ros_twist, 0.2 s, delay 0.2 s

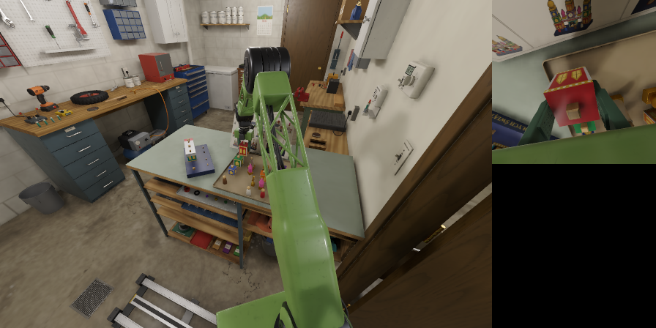R 956 -54 65, 0 0 -100, -59 -81 0, 55. Base. Head -14 38. Camera 24 173 691, 76 -20 -61, -25 -97 0

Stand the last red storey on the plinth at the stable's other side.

twist: {linear: {x: -0.001, y: 0.000, z: 0.035}, angular: {x: 0.00, y: 0.00, z: 0.00}}
gripper: {position: 0.046}
cmd_vel: {linear: {x: 0.000, y: 0.000}, angular: {z: 0.00}}
head: {pan: 0.00, tilt: 0.00}
